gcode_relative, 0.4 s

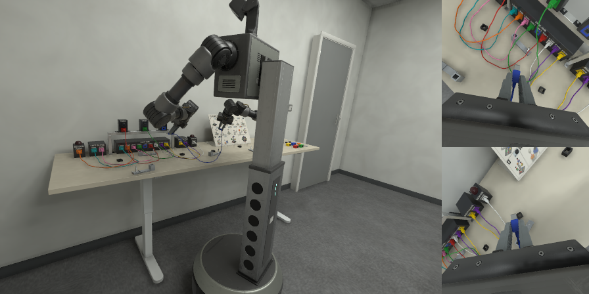R 370 -260 202, 51 -29 -81, -75 -61 -26, 15. L 498 103 190, 61 16 -78, 24 -97 0, 15. Base. Camera -495 1013 429, 54 -81 -23, -82 -57 6

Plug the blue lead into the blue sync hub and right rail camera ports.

T1 G91 G1 X58.6 Y74.9 Z30.0 A-2.7 B-0.6 C12.7 S0.0
T2 G91 G1 X36.7 Y11.9 Z5.8 A0.3 B-0.1 C-8.9 S0.0
